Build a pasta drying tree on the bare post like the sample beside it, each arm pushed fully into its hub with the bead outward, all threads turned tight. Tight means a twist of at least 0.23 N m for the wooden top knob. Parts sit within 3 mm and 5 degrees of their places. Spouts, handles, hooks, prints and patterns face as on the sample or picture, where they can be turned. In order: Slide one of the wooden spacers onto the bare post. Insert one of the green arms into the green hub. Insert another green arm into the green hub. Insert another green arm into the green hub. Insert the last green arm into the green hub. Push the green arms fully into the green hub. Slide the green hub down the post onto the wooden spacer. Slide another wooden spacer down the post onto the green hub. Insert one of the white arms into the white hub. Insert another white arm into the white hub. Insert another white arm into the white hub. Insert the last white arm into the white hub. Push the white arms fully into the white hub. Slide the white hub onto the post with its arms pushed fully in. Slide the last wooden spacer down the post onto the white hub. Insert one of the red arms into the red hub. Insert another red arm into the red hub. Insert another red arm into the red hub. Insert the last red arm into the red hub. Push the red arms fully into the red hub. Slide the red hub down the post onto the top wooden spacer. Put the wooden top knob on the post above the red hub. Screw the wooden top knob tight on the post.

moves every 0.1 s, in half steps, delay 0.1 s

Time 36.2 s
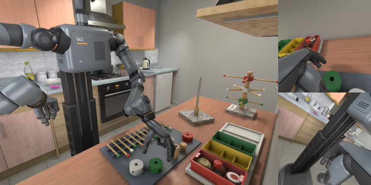C517 R404572385497598519482481596022t517528624i525566625m506566625r487540567e343484367 L519602368486591462407500536083t516503624i528404625m506403624r487460567e497548485

L499510496m500505500
L498518492t500496500i500504500m500505500
L497524488t500496500i500505500m500505500
L497528488t500496500m500505500
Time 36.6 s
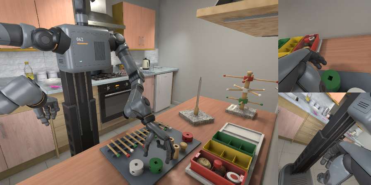C517 R404572385497598519482481596022t517528624i525566625m506566625r487540567e343484367 L518606367485591462407500536071t517498624i528410625m506410624r487460567e495548483

L497526488t500496500i500505500m500505500
L497520490499500498500t500496500i500505500m500505500
L498512494t500496500i500505500m500505500
Lt500496500i500505500m500505500
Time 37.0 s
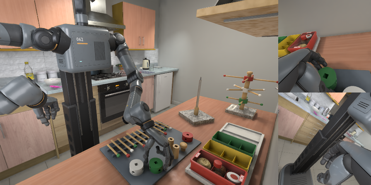C517 R404572385497598519482481596022t517528624i525566625m506566625r487540567e343484367 L518610365486591462407501536061t517493624i527415625m506416624r487460567e493548480

Lt500496500i500505500m500505500
L501500502t500496500i500505500m500505500
Lt500496500i500505500m500505500
Lt500496500i500505500m500505500
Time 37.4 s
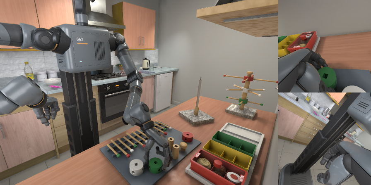C517 R404572385497598519482481596022t517528624i525566625m506566625r487540567e343484367 L518610365486591462407501536051t517489624i526421625m506422624r487460567e493548480

L500500500t500499500i500501500m500501500
Lt501483498i500507499m500506498r500500498
Lt502467493i499514497m500513496r500500497
Lt504458488i498520495m500519494r500500497
L500500500m500519494r500500497
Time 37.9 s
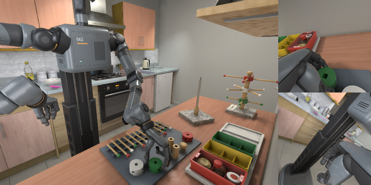C517 R404572385497598519482481596022t517528624i525566625m506566625r487540567e343484367 L518610365486591462407501536047t516487623i526423625m506423624r487460565e493548480

Lt505458487i498522495m500522493r500500497
Lr500500497
Lr500500497
hold
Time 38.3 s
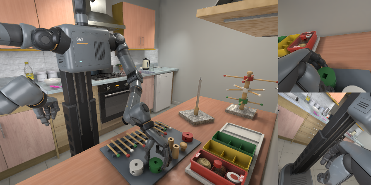C517 R404572385497598519482481596022t517528624i525566625m506566625r487540567e343484367 L518610365486591462407501536046t516486623i526423625m506423624r487460561e493548480

Lr500499497
hold
R500500500502504501500 L500494500
R502502499505510503500 L500486500r500499499
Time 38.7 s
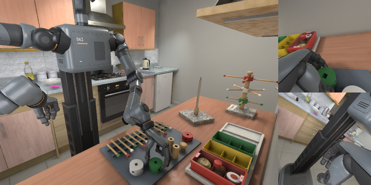C517 R404572385497598520483480597022t517528624i525566625m506566625r487540567e343484367 L518610365486591462407501536046t516486623i526423625m506423624r487459558e493548480

R511504501507518504500 L501476502498502501500
R521508502510526505500 L501468502492506502500
R537516504510532505500 L501470504483512505500e525502535
R552522508510534505500 L504476505475518507500
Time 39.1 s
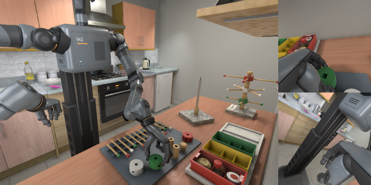C517 R407573385497597526498474597022t517528624i525566625m506566625r487540567e342487368 L517605365484590459408501539046t516486623i526423625m506423624r487458557e494548482

R569526509506536507500 L504478507473522508500
R583532507504536507500 L503478510472522510500
R591536505502534506500 L501476510470520511500
R595536506499532502500 L501476512470518513500
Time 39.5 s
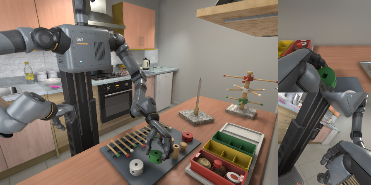C517 R426580387500595531528470591022t517528624i525566625m506566625r487540567e347506366 L517599366469576443415505553046t516486623i526423625m506423624r487458557e500549494

R597536503496532501500 L502474514470518513500
R598536501496532501500 L501472516470518513500
R598536501494530502500 L499470519471516515500
R598538499492530500500 L500470521471516515500
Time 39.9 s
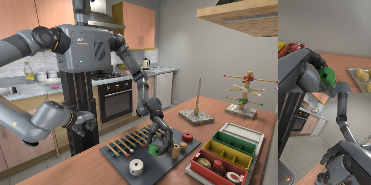C517 R444587387504596529546472584022t517528624i525566625m506566625r487540567e354516366 L517593369456562435422509561046t516486623i526423625m506423624r487458557e502548500

R593544496489532499500 L500468521471516515500
R586548496489532497500 L498464523471514517500
R570548496486532496500 L495462526470512519500
R549546496486530496500 L494462529470512519500t506459487i498523495r500499499
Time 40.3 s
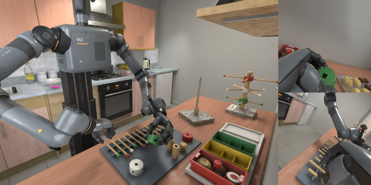C517 R464597387510597521564478573022t517528624i525566625m506566625r487540567e365526366 L516585373443541429427514567046t516486623i526423625m506423624r487458557e505547506

R526534497488524495500 L495458533470512517500
R508522500491514496500 L494456535470510517500
R500510500495506497500 L492454538470508519500
L490452538469506522500
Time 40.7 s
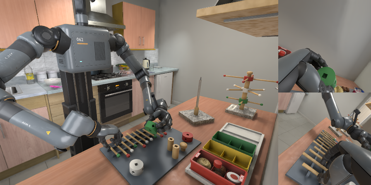C517 R470604386514598513574481565022t517528624i525566625m506566625r487540567e366529367 L515575380433516427430520569046t517486623i526423625m506423624r486457556e505546511

L489450541468504520500
R498500501 L490446545468504520500e475514528
L489444547468502520500
L487444548468500520500
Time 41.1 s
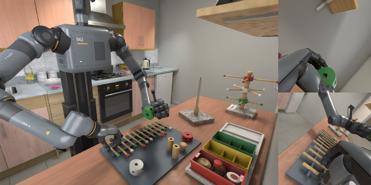C517 R470604386515598512574481564022t517528624i525566625m506566625r487540567e366530368 L512563390431489429429525566046t517486623i526423625m506423624r486457556e502548517

L485440550468498520500
L483438551468496520500
L483438551468496518500
L483440551467494516500
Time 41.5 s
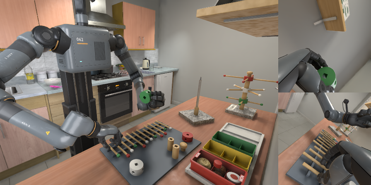C517 R470604386515598512574481564022t517528624i525566625m506566625r487540567e366530368 L509549401436464433424529558046t517486623i526423625m506423624r486457556e494552524

L483440549469492515500
L482442547469490515500
L484446544468488513500
L484452540468486511500
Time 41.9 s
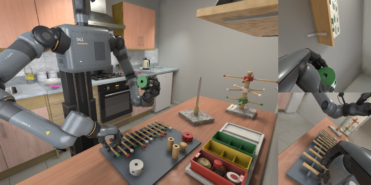C517 R470604386515598512574481564022t517528624i525566625m506566625r487540567e366530368 L506534412446440441416533543046t517486623i526423625m506423624r486457556e482556530

L488462531468486511500
L491472519471486508500
L495486510479488506500
L497494503487492504500
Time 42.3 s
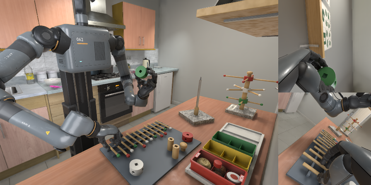C517 R470604386515598512574481564022t517528624i525566625m506566625r487540567e366529368 L504527417456427449411534528046t517486623i526423625m506423624r486457556e474558528

hold
hold
L501500502
hold
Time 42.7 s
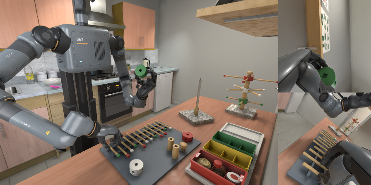C517 R470604386515598512574481564022t517528624i525566625m506566625r487540567e366529368 L504527418458424451409534525046t517486623i526423625m506423624r486457556e472559526

R500502500t500504500i500496500m500497500
R501514504t500505499i500497499m500498499
R504522507501498502500t501516496i499492498m500493498r500500498
R504516505t500502500i500499500m500499500r500500499
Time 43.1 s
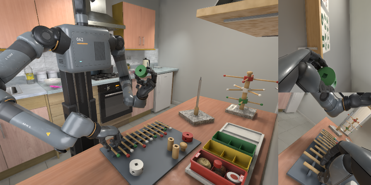C517 R470606387514598513574481564015t517532623i525563624m506564624r487540567e366530368 L504527418458424451409534525046t517486623i526423625m506423624r486457556e472559526

Rt501509498i500495499m500496499r500500498
Rt500494502i500502501m500500501r500500501
Rm500500501
R498500501
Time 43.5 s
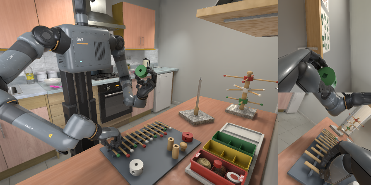C517 R470607387514598513574481565008t517537623i525560624m506561624r487540566e368531368 L504527418458424451409534525046t517486623i526423625m506423624r486457556e472559526

R500504500
R500510500
R500510500
R500510500
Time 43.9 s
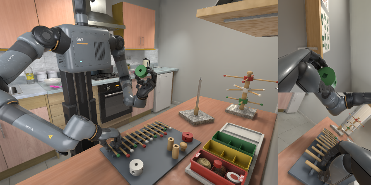C517 R470608387514598513574481565013t517532624i525562625m506562625r487540567e368532369 L504527418458424451409534525046t517486623i526423625m506423624r486457556e472559526

R500508500
R498506501
R498506501
R500506500
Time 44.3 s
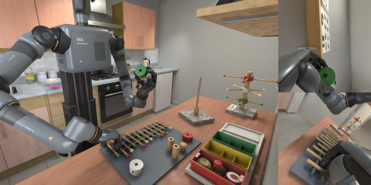C517 R470610387514598513574481565013t517532624i525562625m506562625r487540567e368533369 L504527418458424451409534525046t517486623i526423625m506423624r486457556e472559526

R500506500
R500504500
R500506500
R500506500
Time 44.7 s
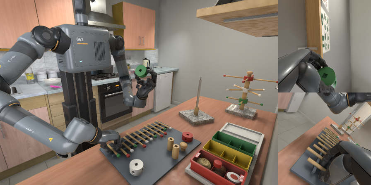C517 R470611387514598513574481565013t517533624i525562625m506562625r487540567e368533370 L504527418458424451409534525046t517486623i526423625m506423624r486457556e472559526

R500500500t499499500
hold
hold
hold
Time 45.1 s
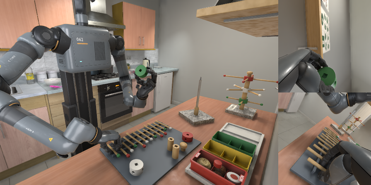C517 R470611387514598513574481565013t517532624i525562625m506562625r487540567e368533370 L504527418458424451409534525046t517486623i526423625m506423624r486457556e472559526

hold
hold
R501498502t500499500
R501496502
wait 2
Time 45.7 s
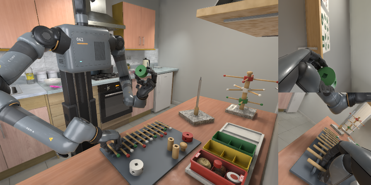C517 R470610387514598513574481565014t517532624i525562625m506562625r487540567e368533370 L504527418458424451409534525046t517486623i526423625m506423624r486457556e472559526

hold
Rt500505500i500495500m500495500
hold
Rt500505500i499494500m500495500
Rt501500500m500499500
Rt502515495i499493497m500493496r500500499
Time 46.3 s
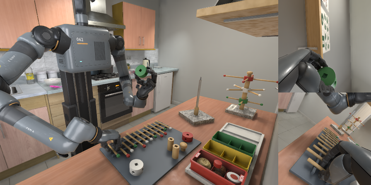C517 R470610387514598513574481565007t517534624i524558625m506558625r487540567e368533369 L504527418458424451409534525046t517486623i526423625m506423624r486457556e472559526

Rt504530487i499486494m500487493r500500497
Rt506540478i498481490m500482489
Rt506538479r500500497
Ri498480491m500481490r500500497
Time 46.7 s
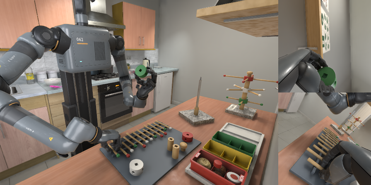C517 R470610387514598513574481565003t516537623i524557624m506556624r487540564e368533370 L504527418458424451409534525046t517486623i526423625m506423624r486457556e472559526

Rr500500497
Rr500500497
hold
Rt506536480i498479490m500481489r500501497
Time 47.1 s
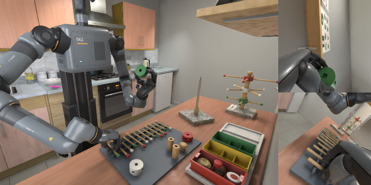C517 R470610387514598513574481565003t516538623i524557625m506556625r487541560e368533370 L504527418458424451409534525046t517486623i526423625m506423624r486457556e472559526

R501496502
R501490502
R500478500501500498500r500501499
R499466498503500497500
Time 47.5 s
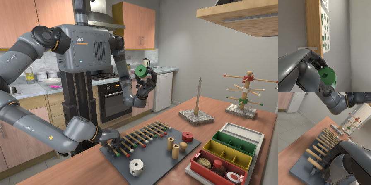C517 R470608387515598513573480565003t516538623i524557625m506556624r487542557e368532369 L504527418458424451409534525046t517486623i526423625m506423624r486457556e472559526

R501454498513500494500
R512446497523502487500
R522440496530502483500
R532432497532502482500
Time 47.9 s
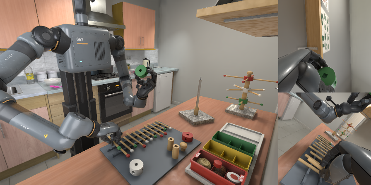C517 R472598387521595524572468561003t516538623i524557625m506556624r487542557e366531369 L504527418458424451409534525046t517486623i526423625m506423624r486457556e472559526

R544426500532502482500
R554420501532502482500
R561416501532502482500
R561416501530502483500
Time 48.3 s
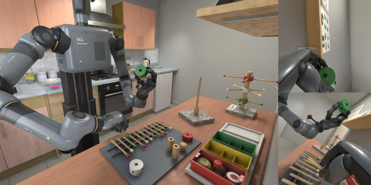C517 R482581388533582546567445550003t516538623i524557625m506556624r487542557e369535371 L504527418458424451409534525046t517486623i526423625m506423624r486457556e472559526

R563418503529504483500
R564418504529504485500
R564418504529502483500
R564418506529502483500
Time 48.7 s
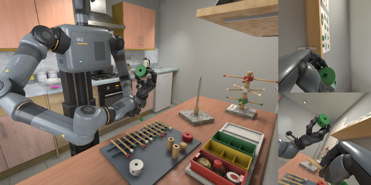C517 R498560389544564564559426533003t516538623i524557625m506556624r487542557e382539372 L504527418458424451409534525046t517486623i526423625m506423624r486457556e472559526

R565420508529502483500
R564422513530502481500
R559428516532504480500
R552436520532504480500e551528539
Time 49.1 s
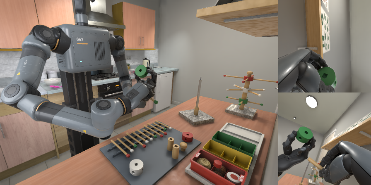C517 R512542392552541575549414514003t516538623i524557625m506556624r487542557e394543376 L504527418458424451409534525046t517486623i526423625m506423624r486457556e472559526

R541448526530504481500
R527464530530502483500
R514480527525502485500
R504492522518502489500
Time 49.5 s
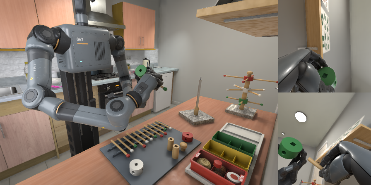C517 R518533398556518581538408494003t516538623i524557625m506556624r487542557e402549385 L504527418458424451409534525046t517486623i526423625m506423624r486457556e472559526

R498500513510502493500
R497500505
hold
hold
